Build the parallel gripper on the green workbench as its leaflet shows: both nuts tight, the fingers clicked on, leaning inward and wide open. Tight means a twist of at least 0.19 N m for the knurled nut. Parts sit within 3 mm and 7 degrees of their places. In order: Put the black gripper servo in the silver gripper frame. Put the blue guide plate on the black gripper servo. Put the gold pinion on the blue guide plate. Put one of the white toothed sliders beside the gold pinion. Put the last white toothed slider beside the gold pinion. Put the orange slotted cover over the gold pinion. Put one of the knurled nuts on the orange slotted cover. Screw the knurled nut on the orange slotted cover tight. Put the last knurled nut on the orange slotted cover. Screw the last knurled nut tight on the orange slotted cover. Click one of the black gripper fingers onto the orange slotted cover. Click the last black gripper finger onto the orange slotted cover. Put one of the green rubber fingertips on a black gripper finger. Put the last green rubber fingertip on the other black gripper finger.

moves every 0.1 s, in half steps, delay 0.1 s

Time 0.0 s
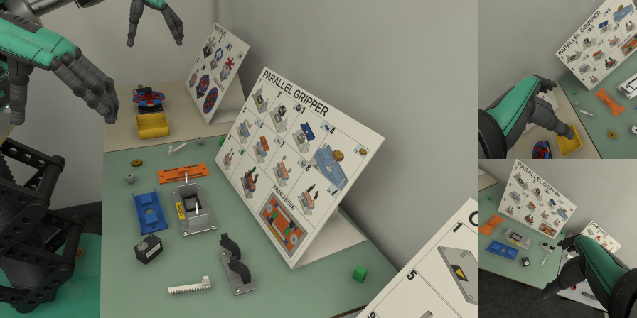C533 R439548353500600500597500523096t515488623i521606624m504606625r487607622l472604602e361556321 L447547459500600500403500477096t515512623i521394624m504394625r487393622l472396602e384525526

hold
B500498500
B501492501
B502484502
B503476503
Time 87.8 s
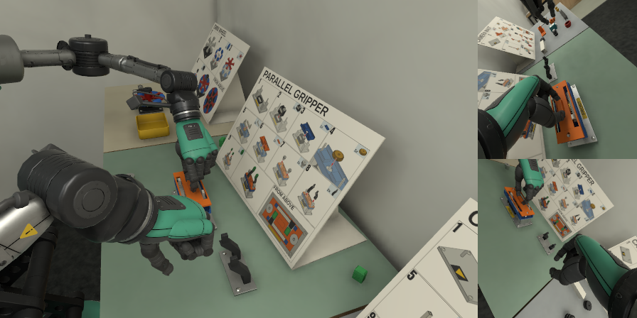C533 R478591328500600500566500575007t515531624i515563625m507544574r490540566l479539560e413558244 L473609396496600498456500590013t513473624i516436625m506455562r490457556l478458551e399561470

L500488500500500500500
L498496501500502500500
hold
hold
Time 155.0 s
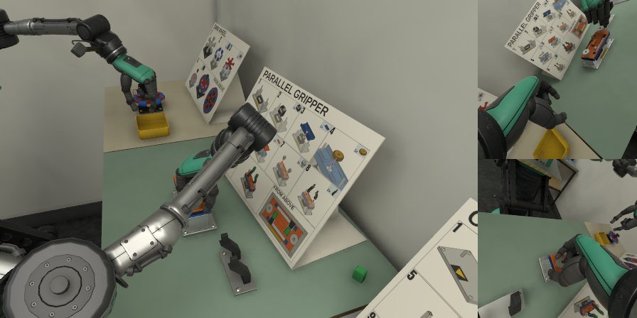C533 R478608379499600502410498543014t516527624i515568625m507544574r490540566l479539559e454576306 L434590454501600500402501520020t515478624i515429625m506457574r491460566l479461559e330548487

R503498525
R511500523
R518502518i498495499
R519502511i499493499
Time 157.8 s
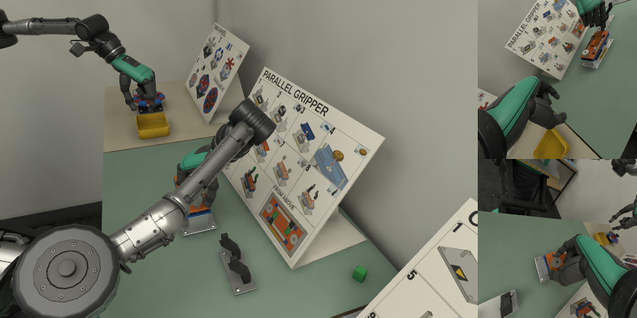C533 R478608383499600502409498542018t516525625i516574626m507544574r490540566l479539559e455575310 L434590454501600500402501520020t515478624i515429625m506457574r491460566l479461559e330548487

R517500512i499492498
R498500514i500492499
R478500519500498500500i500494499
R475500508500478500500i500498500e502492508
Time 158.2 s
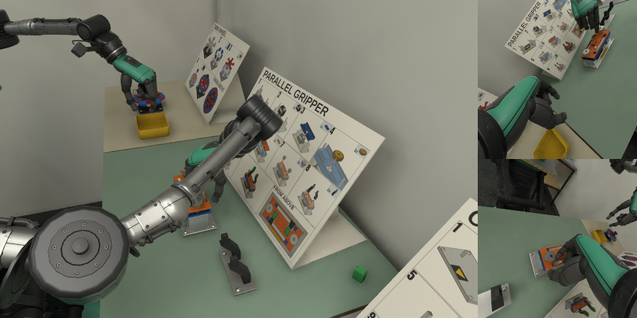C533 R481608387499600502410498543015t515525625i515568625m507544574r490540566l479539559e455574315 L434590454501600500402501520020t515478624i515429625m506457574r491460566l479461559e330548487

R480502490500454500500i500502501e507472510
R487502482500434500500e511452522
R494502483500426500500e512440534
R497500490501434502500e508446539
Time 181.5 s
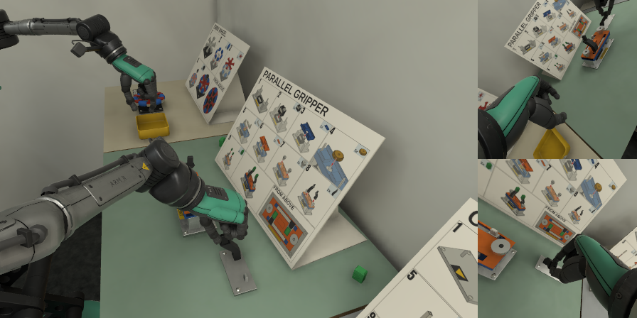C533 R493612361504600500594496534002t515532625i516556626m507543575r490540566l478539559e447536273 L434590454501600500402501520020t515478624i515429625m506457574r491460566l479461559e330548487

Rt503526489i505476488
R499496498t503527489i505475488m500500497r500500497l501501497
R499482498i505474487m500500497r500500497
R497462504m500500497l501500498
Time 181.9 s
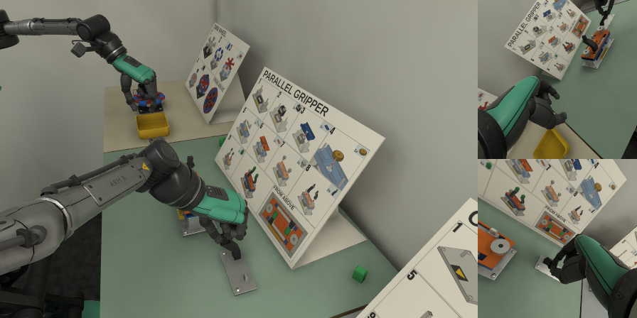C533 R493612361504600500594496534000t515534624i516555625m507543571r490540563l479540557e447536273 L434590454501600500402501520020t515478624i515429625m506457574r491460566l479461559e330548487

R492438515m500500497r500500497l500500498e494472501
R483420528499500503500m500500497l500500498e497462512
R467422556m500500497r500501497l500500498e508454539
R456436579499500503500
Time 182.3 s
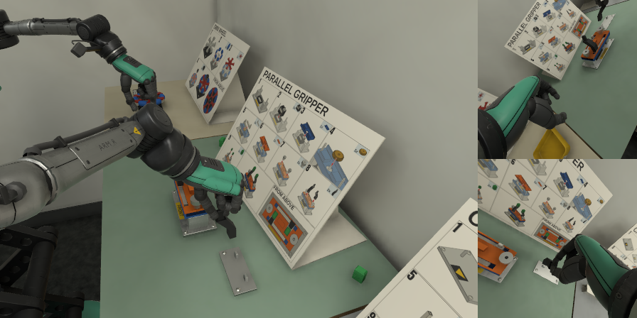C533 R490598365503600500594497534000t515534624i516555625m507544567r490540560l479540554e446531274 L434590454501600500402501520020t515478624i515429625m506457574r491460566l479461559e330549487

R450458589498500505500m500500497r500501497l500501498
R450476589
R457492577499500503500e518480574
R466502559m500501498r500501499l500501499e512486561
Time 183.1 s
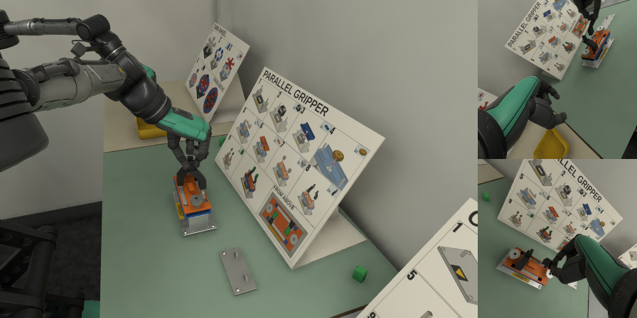C533 R475592391500600499594500534000t515534624i516555625m507545563r490542556l478542551e452522299 L434590454501600500402501520020t515478624i515429625m506457574r491460566l479461559e330549487

hold
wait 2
R499500498500502500500
R499502498502504499500
R499504498502506499500
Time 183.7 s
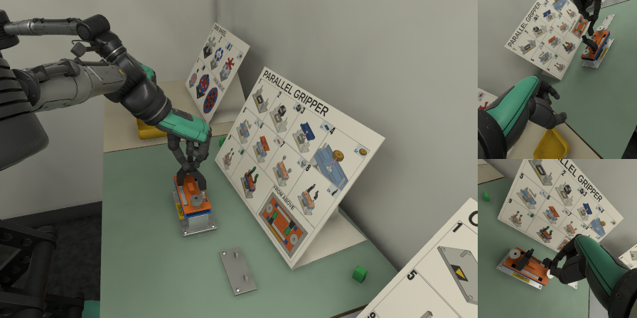C533 R475593391501600499594500533000t515534624i516555625m507545563r490542556l478542551e452522299 L434590454501600500402501520020t515478624i515429625m506457574r491460566l479461559e330549487

R499504498502508499500
R500506500501508497500t505526489r500501499
R500508500
R498510501
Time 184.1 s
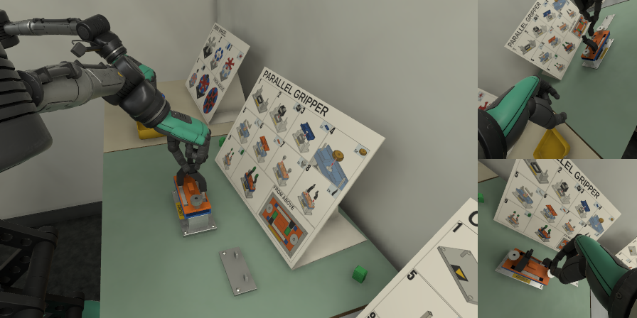C533 R475594391502600500596498528000t515534624i516555625m507545562r490542556l478542551e452522300 L434590454501600500402501520020t515478624i515429625m506457574r491460566l479461559e330549487

R498512501
R499512498
R499510498
R500510500
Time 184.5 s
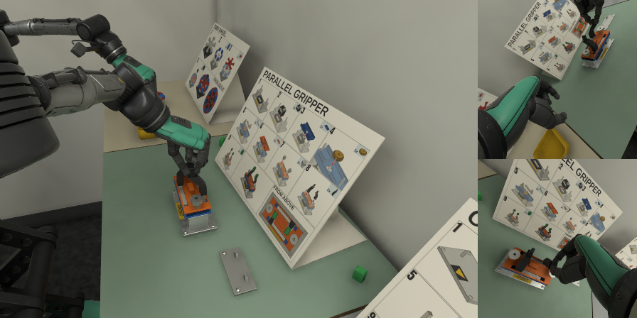C533 R475596391502600500596498528000t515535624i516555625m507545562r490543556l478542551e453523301 L434590454501600500402501520020t515478624i515429625m506457574r491460566l479461559e330549487

R500510500
R500510500
R500512500
R499516498
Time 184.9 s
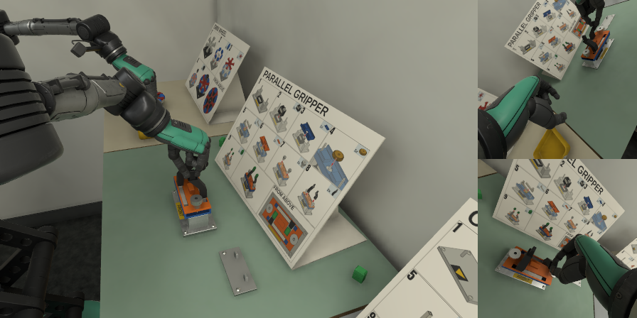C533 R475598391502600501596498528000t515534624i516555625m507545562r490543556l478542551e453524301 L434590454501600500402501520020t515478624i515429625m506457574r491460566l479461559e330549487

R501520497
R504522498
R504526498i504476488
R504528498
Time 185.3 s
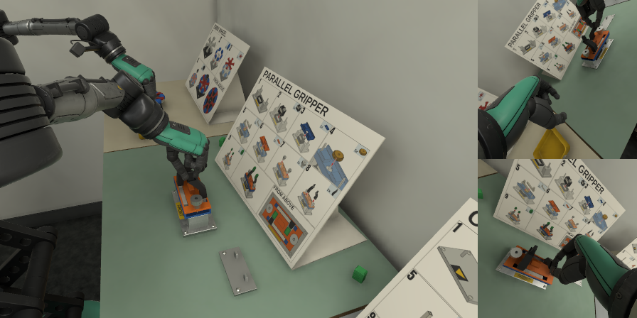C533 R474599391503600501596497528001t515533624i516554625m507545562r490543556l478542551e454525301 L434590454501600500402501520020t515478624i515429625m506457574r491460566l479461559e330549487

R503500501500500500500t503527490i505476488
hold
hold
hold
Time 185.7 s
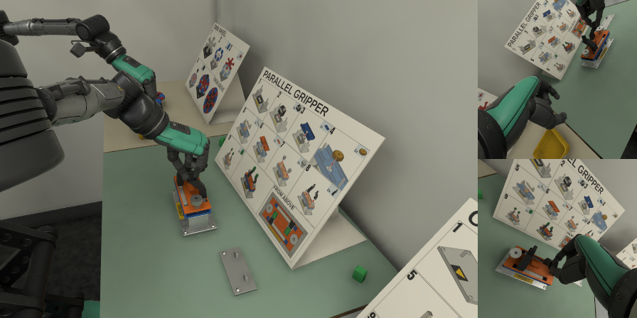C533 R475599391503600501596497528001t515533624i516554625m507545562r490543556l478542551e454525301 L434590454501600500402501520020t515478624i515429625m506457574r491460566l479461559e330549487

R500504500
hold
hold
R501502502
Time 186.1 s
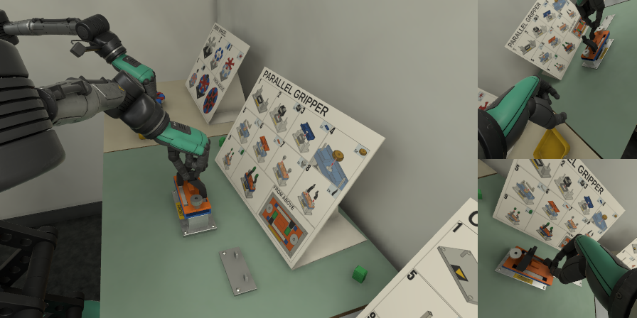C533 R475599391503600501596497528001t514533624i516554625m507545562r490543556l478542551e454525301 L434590454501600500402501520020t515478624i515429625m506457574r491460566l479461559e330549487

R500500500
R500498500
R500496500
L500500500
hold
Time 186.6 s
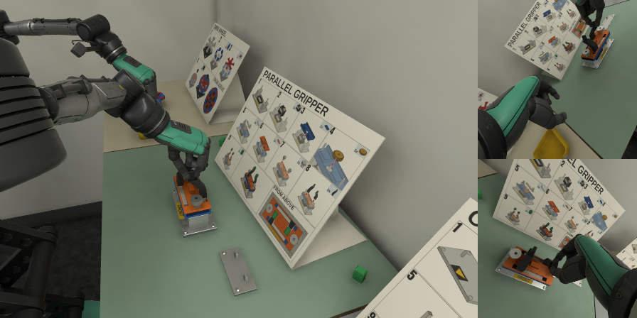C533 R475599391503600501596497528001t515533624i516554625m507545562r490543556l478542551e454525301 L434590454501600500402501520020t515478624i515429625m506457574r491460566l479461559e330549487

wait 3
Rt502514496i503487495 L516502506t501496500i500503500
Rt501500500i500499500 L535506512500502500500t501486497i501513497m500500498r499500498l500500499
Rt500499500i500501500 L562518521500506500500t500496499i500504499m500499500r499500500l501500500
Rt499499500i499501500 L583532529500510500500t501487497i502513497m500500498r500500498l500500499
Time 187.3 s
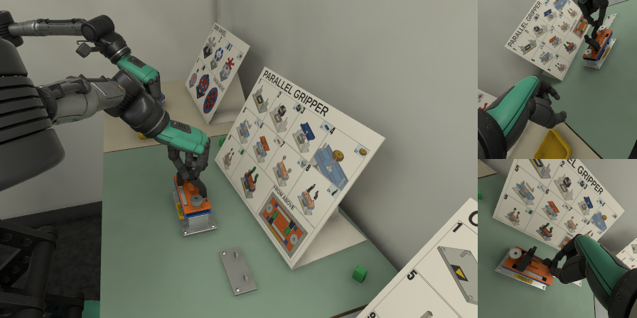C533 R475598391503600501596497528002t515533625i517555626m507545562r490543556l478542551e454525301 L438590455501600500402501520013t515473624i516433625m506457574r490460566l479461559e334550488

Rt500499499i500502499 L595542531500512500500t500506502i499495502m500500501r500500501l500500501
Rt500498499i499502499 L601546533500514500500
R500498500t500495500i498508500m500499504r500499504l501498502 L602548535502514499500
R500494500t500497500i499507500l501498503 L601548533502514499500e594524487
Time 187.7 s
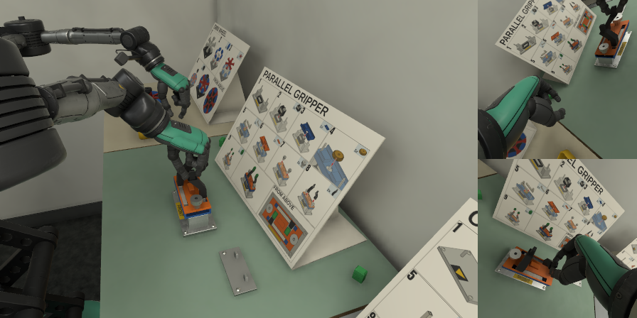C533 R475598391503600501596497528005t515531624i516557625m507545562r490543556l478542551e454525301 L455597461500600499404500528007t516469623i516438625m506457573r490460565l478461559e353555490

R500482500t501500500m500499508r500498507l501498505 L595550531502512499500e591522480
R499470494m500500504l500499504 L588548530501510497500e585524474
R499466467501494502500r499500504 L572544525501508497500e574522473
R501470437501486502500t500501500m499500502r500500502l500500502 L556540519501506497500
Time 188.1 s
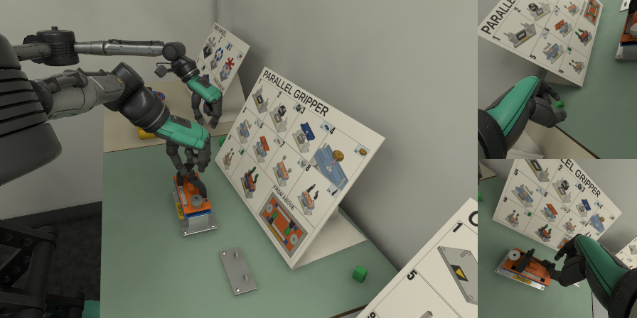C533 R475595391503600501596497528010t515528624i515564625m507543570r490541562l479539556e453523300 L479609469500600499408500538015t515475625i515433626m506457574r490460566l478461560e374560486

R501482411498478501500r500500502e466510390 L535532512
R502490399498472501500l501500502e452522374 L516522506
R501496397499468503500m500500502r500500502e440538373 L505512502502500499500
R499500398499466503500m500500502e430554380
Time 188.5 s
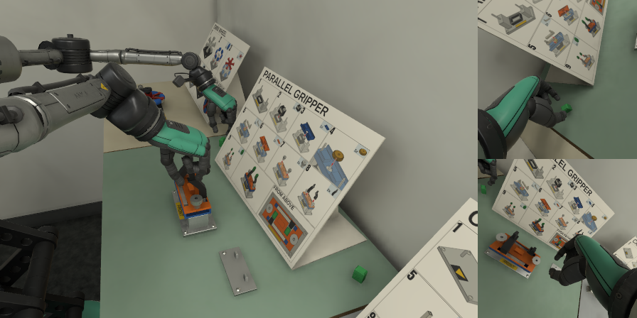C533 R476590373502600501591498542009t515529624i515565625m506543571r490541565l479539558e446525277 L487616472500600499409501541015t515475625i515433626m506457574r490460566l478461560e383564481

R502500399498466501500m500500502l500500501e422564391
R502502399498466501500m500501502e416564410
R501504402496470502500
R501502411498474501500
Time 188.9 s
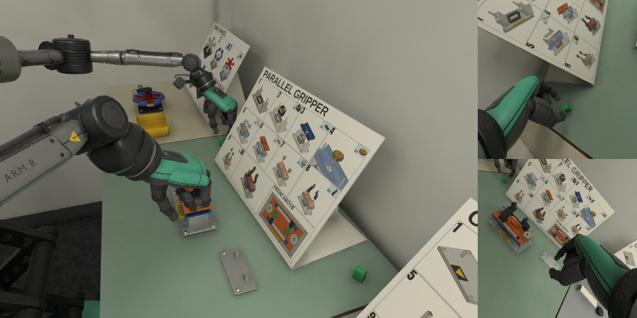C533 R476590351501600501577499564009t515529624i515565625m506543573r490541566l479539560e429538253 L488617472500600499409501541015t515475625i515433626m506457574r490460566l478461560e383564481

R502502421498478501500
R502502435498484501500
R501502453498492501500
R500502469
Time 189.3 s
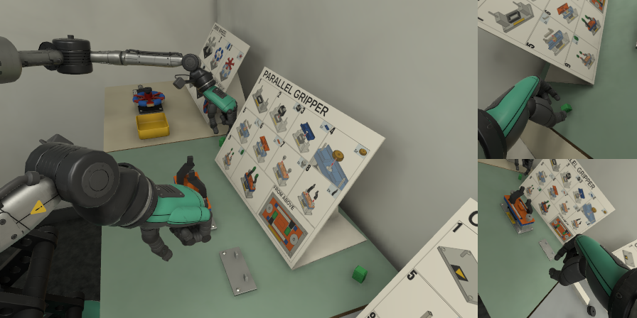C533 R476591335501600500567499575010t515529624i515565625m506544574r490541566l479539560e414551244 L488617472500600500409501541015t515475625i515433626m506457574r490460566l478461560e383564481

R500500487498498501500
R501500497
R500500500
hold
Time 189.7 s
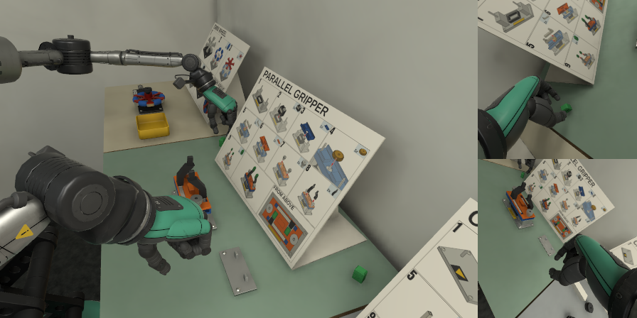C533 R477591329500600500564500577010t515529624i515565625m506544574r490541566l479539560e412553243 L488617472500600500409501541015t515475625i515433626m506457574r490460566l478461560e383564481

hold
hold
L501508502
L501518502
L499524503
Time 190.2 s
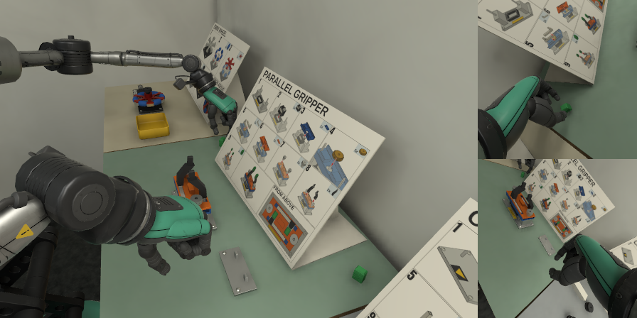C533 R477591329500600500564500576010t515529624i515565625m506544574r490541566l479539560e412553243 L488618473500600500409501541015t515475625i515433626m506457574r490460566l478461560e383564481

L499526503
L501520502
L500512500
L500506500
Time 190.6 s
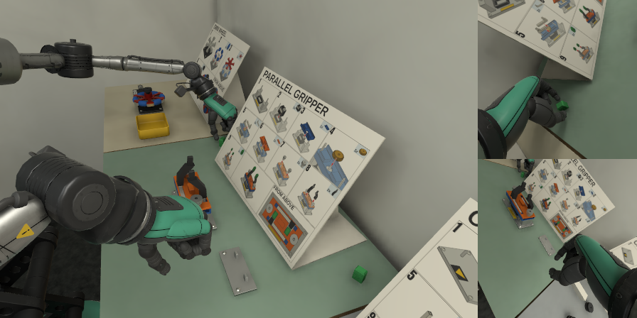C533 R477591329500600499564500576010t515529624i515565625m506544574r490541566l479539560e412553243 L488623473500600499409501541015t515475625i515433626m506457574r490460566l478461560e384567480

hold
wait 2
Lt500493500i501506500
hold
Lt500493500i501507500
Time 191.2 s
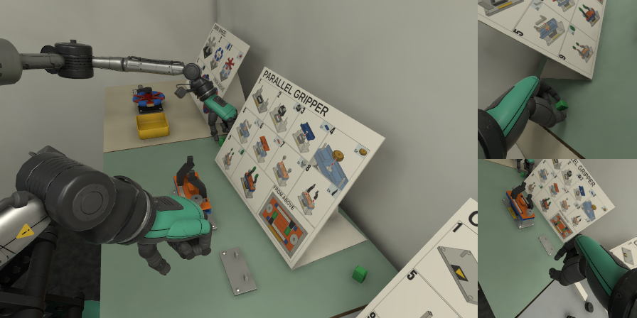C533 R477591329500600499564500576010t515529624i515565625m506544574r490541566l479539560e412553243 L488624473500600500409501541013t515473625i515434626m506457574r490460566l478461560e384567480

Lt500494500i500506500
Lt500495500i500506500
Lt500497499i500504499
Lt501491496i502510496m500500498r500500498l501500498
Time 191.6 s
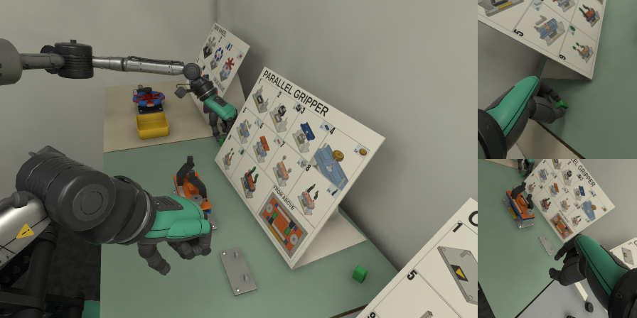C533 R477591329500600499564500576010t515529624i515565625m506544574r490541566l479539560e412553243 L488624473500600500409501541003t515467625i516440627m506457574r490460566l478461560e384567480

Lt502484494i503516493m500500497r500500497
L499490498500502500500t502482493i503517493m500500497l501500497
L499472498m500500497r500500497l501500497
L497448486500508500500m500500497r500500497
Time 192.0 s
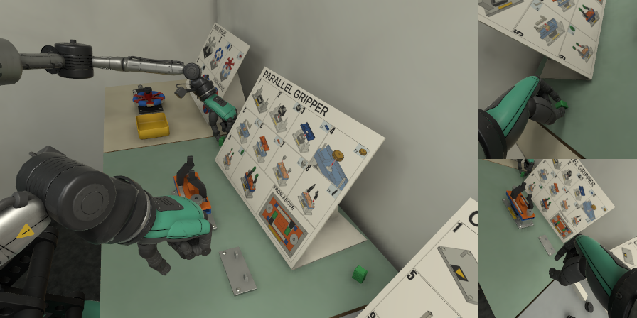C533 R477591329500600499564500576010t515529624i515565625m506544574r490541566l479539560e412553243 L488623473500600500409500541002t515466624i517442625m507457571r490460563l479461558e384567480

L492428466498516501500m500500497r500500497l500500498
L488420444496524502500m500500497r500500497l500500498e502472504
L486426425495530503500e507474501
L482436413495534503500t501483495m500500497r500499497l500499498e513482496
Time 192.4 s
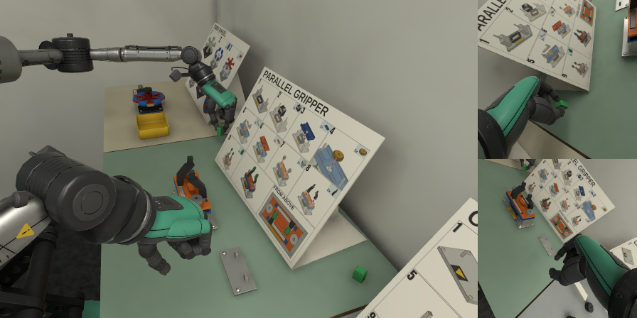C533 R477591329500600499564500576010t515529624i515565625m506544574r490541566l479539560e412553243 L487611468500600499413501549001t515466624i517442625m507456568r490460560l479461555e383562481

L481446407495536504500e518490491
L480452405495538504500m500500497l500499498e527488487
L479458403494540505500e530494483
L480460401495538504500t503483494m500499498r500499499l500499499e535492481
